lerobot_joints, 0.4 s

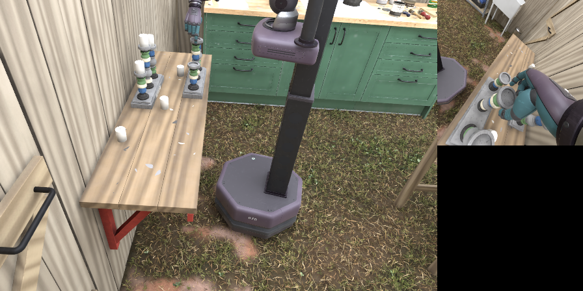R joints 5 47 -23 99 -131 -72 23, 447 -62 1053, 1 0 -100, -21 98 0, 44, tips 15 7 124, 15 87 126, 6 44 74, -10 40 66, -21 39 60. Torso joints 878. Base. Camera -2 1367 1625, 16 -75 -64, -97 -25 6
{"j1.pos": 4.6, "j2.pos": 47.2, "j3.pos": -22.9, "j4.pos": 98.7, "j5.pos": -131.3, "j6.pos": -71.9, "j7.pos": 22.8, "grip.pos": 45, "thumb_x.pos": 15.2, "thumb_y.pos": 6.6, "thumb_z.pos": 124.3, "index_x.pos": 15.3, "index_y.pos": 86.5, "index_z.pos": 125.5, "middle_x.pos": 6.0, "middle_y.pos": 43.6, "middle_z.pos": 74.2, "ring_x.pos": -9.7, "ring_y.pos": 40.3, "ring_z.pos": 65.9, "little_x.pos": -21.1, "little_y.pos": 38.9, "little_z.pos": 59.6, "t1.pos": 877.8, "forward.pos": 0.0, "left.pos": 0.0, "turn_left.pos": 0.0}

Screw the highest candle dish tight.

{"j1.pos": 1.4, "j2.pos": 50.5, "j3.pos": -21.8, "j4.pos": 91.2, "j5.pos": -145.3, "j6.pos": -79.1, "j7.pos": 10.9, "grip.pos": 38, "thumb_x.pos": 15.2, "thumb_y.pos": 11.5, "thumb_z.pos": 124.3, "index_x.pos": 15.3, "index_y.pos": 82.5, "index_z.pos": 125.5, "middle_x.pos": 5.7, "middle_y.pos": 43.7, "middle_z.pos": 73.5, "ring_x.pos": -9.8, "ring_y.pos": 40.4, "ring_z.pos": 65.4, "little_x.pos": -21.3, "little_y.pos": 39.3, "little_z.pos": 59.3, "t1.pos": 877.9, "forward.pos": 0.2, "left.pos": -0.1, "turn_left.pos": 0.0}
